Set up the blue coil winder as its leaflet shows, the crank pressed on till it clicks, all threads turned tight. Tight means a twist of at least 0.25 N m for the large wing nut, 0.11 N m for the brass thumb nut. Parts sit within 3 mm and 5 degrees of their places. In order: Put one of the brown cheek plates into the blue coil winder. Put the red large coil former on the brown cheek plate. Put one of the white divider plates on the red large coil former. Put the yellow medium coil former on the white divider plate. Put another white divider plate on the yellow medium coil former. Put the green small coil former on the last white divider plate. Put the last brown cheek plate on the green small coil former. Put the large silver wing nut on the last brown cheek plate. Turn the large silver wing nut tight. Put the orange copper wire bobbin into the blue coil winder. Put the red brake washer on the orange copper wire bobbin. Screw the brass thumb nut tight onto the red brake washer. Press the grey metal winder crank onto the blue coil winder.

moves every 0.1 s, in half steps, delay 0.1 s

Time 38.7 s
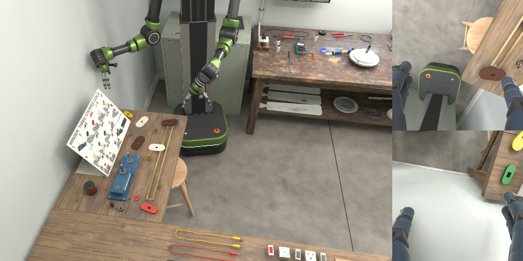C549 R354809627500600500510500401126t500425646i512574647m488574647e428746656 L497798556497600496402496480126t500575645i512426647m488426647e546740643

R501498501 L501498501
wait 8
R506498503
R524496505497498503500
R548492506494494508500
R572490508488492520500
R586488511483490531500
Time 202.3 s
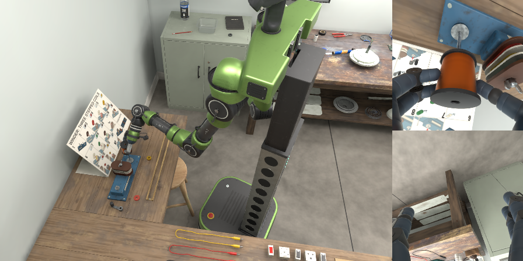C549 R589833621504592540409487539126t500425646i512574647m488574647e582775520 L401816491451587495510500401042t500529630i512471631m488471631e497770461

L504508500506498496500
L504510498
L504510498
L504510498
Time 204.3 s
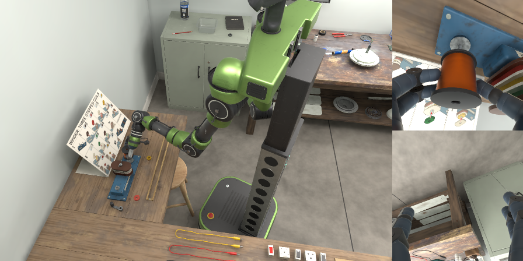C549 R589833621504592540409487539126t500425646i512574647m488574647e582775520 L401827491452588497511503401042t500530630i512471631m488471631e496770461

L504510500
L504510500
L504510500
L506512500
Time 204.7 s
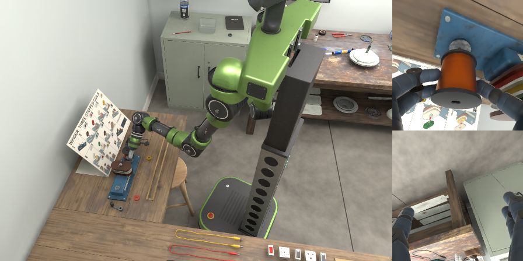C549 R589833621504591540409487539126t500425646i512574647m488574647e582775520 L401830491452588497511503401042t500530630i512471631m488472631e496770461

L506512500
L506512500
L504512500
L504512498
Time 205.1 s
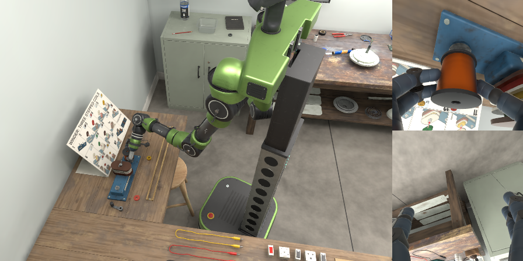C549 R589833621504591540409487539126t500425646i512574647m488574647e582775520 L401832491452588497511503401042t500530630i512471631m488472631e496770462

L506512498
L506512500
L506514500
L506514500
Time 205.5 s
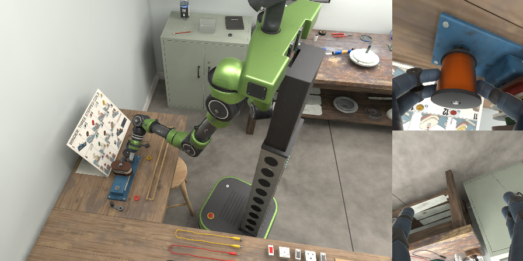C549 R589833621504592540409487539126t500425646i512574647m488574647e582775520 L401835492452588497511503401042t500530630i512471631m488472631e496769462

L506514500
L506512500
L506512498
hold
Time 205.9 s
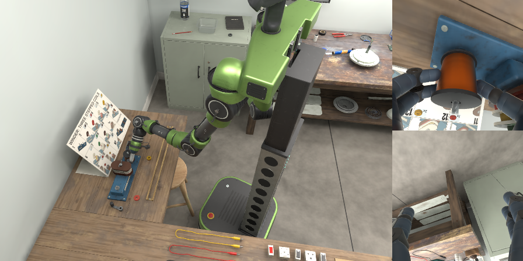C549 R589833621504591540409487539126t500425646i512574647m488574647e582775520 L401837492452588497511503401042t500530630i512471631m488472631e495769462

hold
hold
L502496500t500486495
hold
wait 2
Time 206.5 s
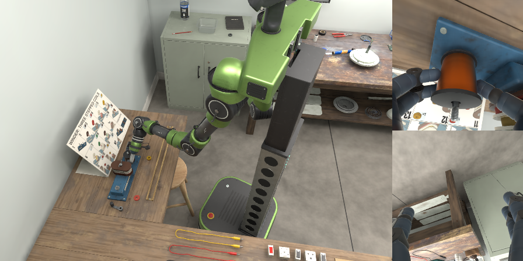C549 R589833621504592540409487539126t500425646i512574647m488574647e582775520 L401838492453588497511502401042t500530630i512471631m488472631e495769462

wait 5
L502498498t500491497i500510496m500508497
Lt500498499i500502499m500502499
Lt500501500i500499500m500499500
Lt500502500i500497500m500498500
Lt500503501i500496501m500497500
Lt500505504i500494504m500494504
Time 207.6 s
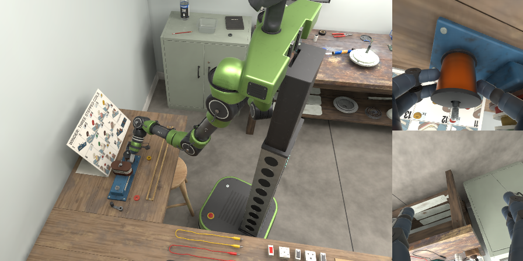C549 R589833621504592540409487539126t500425646i512574647m488574647e582775520 L401838492452588497511503401047t500533630i512469631m488469631e495769462

Lt500510511i500495508m500493509
Lt500507509m500496507
Li500495506m500495506
Li500497504
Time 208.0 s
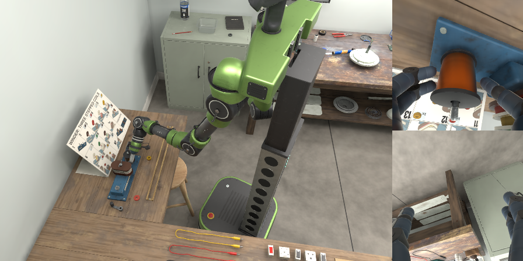C549 R589833621504592540409487539126t500425646i512574647m488574647e582775520 L401838491453588497511503401063t500541640i512461640m488461640e495769462

L502498500
L504494502
L508488501
L514476501502500500500
L520466501
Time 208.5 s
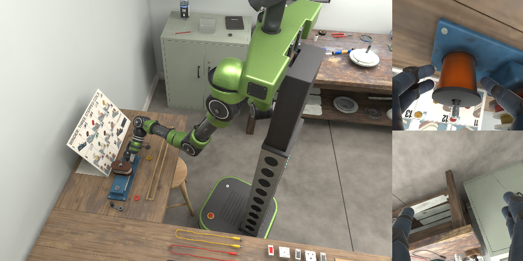C549 R589833621504592540409487539126t500425646i512574647m488574647e582775520 L402836492452588497511503401064t500541640i512460642m488459641e496769462

L528454500
L532446496
L535442484500502504500
L542446465501508508500
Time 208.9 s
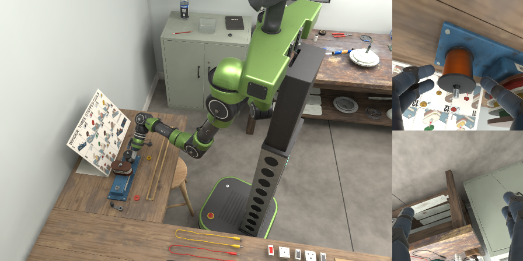C549 R589833621504592540409487539126t500425646i512574647m488574647e582775520 L407828491452588498510504401064t500541640i512460642m488459641e501771459

L556458440499516508500
L573472415494524502500
L583484396488530493500
L583492384483532483500
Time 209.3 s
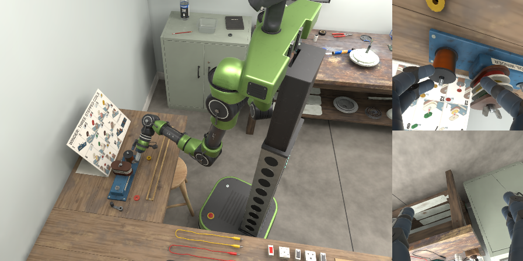C549 R589833621504592540409487539126t500425646i512574647m488574647e582775520 L416823481451587502500502400064t500541640i512460642m488459641e515776448

L576496377480534477500
L562500372480534473500
L543508365480534471500
L521520364482534471500
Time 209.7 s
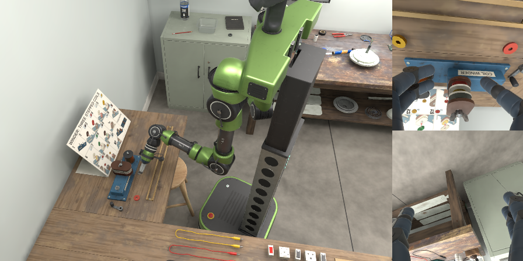C549 R589833621504592540409487539126t500425646i512574647m488574647e582775520 L426823461463593501480493402064t500541640i512460642m488459641e528776440

L494536370484534469500
L470546384486534465500
L458552405489530461500
L457554425493526460500
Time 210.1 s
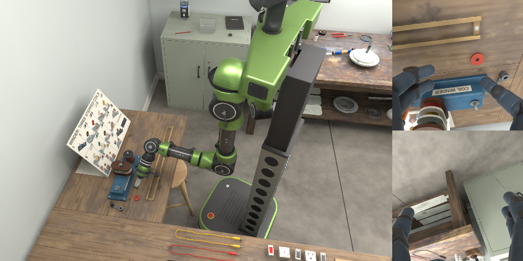C549 R589833621504592540409487539126t500425646i512574647m488574647e582775520 L424830442481598499461491408064t500541640i512460642m488459641e526777441

L464552446496518466500
L476546464496512474500
L487530479
L495514490500504494500
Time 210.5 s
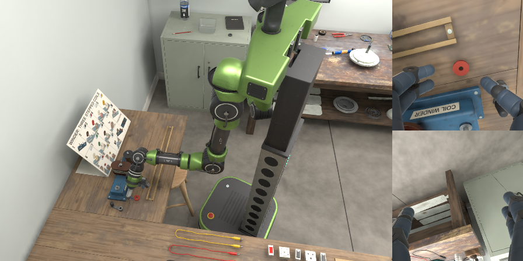C549 R589833621504591540409487539126t500425646i512574647m488574647e582775520 L419838435497600497453496412064t500541640i512460642m488459641e515776442

hold
hold
L500500500500500500500
hold
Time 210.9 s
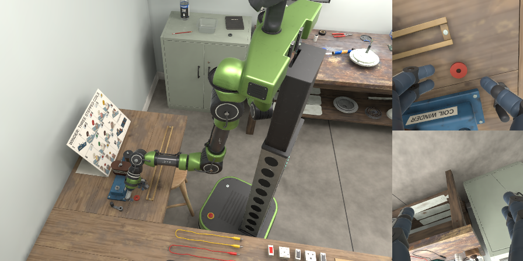C549 R589833621504591540409487539126t500425646i512574647m488574647e582775520 L419838435498600498452497412064t500541640i512460642m488459641e514776442

hold
L498514498t500494492i500506492m500507492
L496530498t500488490i500512489m500513490
L496546496t500488491i500511490m500512491
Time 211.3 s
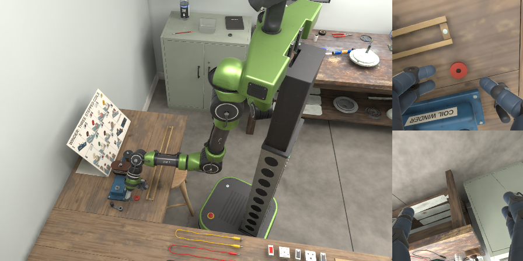C549 R589833621504591540409487539126t500425646i512574647m488574647e582775520 L419840435498600497452497412052t500535634i512466636m488466635e514776442

L496552496498500500500t500489495i500510495m500510495
L500548498t500498499i500501499m500501499
L502538498t500495498i500504499m500504499
L502524500t500496500i500503500m500503500
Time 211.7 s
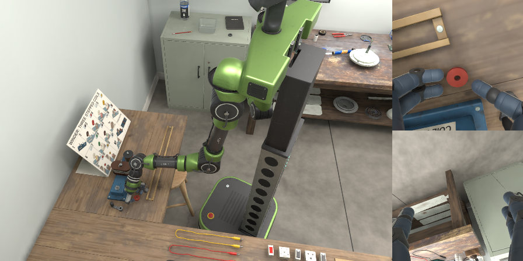C549 R589833621504591540409487539126t500425646i512574647m488574647e582775520 L418848434499600497452496412037t500527630i512473631m488474631e512776443

Lt500495498i500504499m500504499
Lt500491496i500507498m500507498
Lt500498500i500501500m500501500
Lt500495498i500504499m500504499
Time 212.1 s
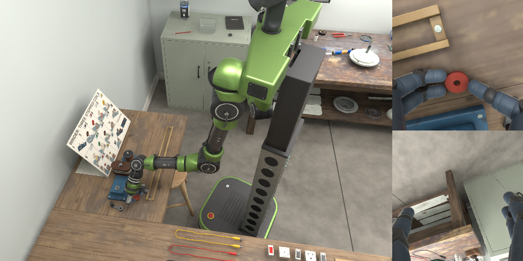C549 R589833621504591540409487539126t500425646i512574647m488574647e582775520 L418850434498600497452496412024t500520628i512479630m488479630e511775443

Lt500504502i500499501m500499501
Lt500505502
Lt500506503
L500500498t500503502
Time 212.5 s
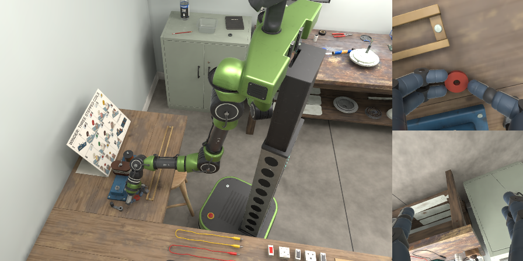C549 R589833621504591540409487539126t500425646i512574647m488574647e582775520 L418850434498600497452496412028t500524629i512479630m488479630e511775443

Lt500500501
Lt500499500
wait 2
Lt500499499m500501500
Lt500495500i500505500m500505500
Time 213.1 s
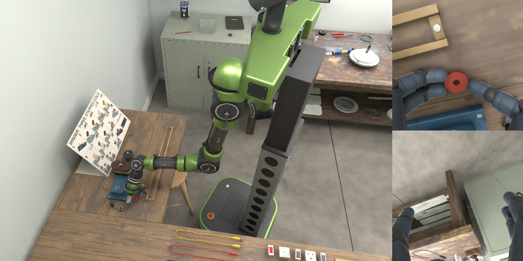C549 R589833621504591540409487539126t500425646i512574647m488574647e582775520 L418850434498600496452496412028t500523630i512478630m488478630e511775443

L502500498
Lt500495500m500505500
Lt500498499i500501499m500501499
Lt500497497i500502498m500502498
hold
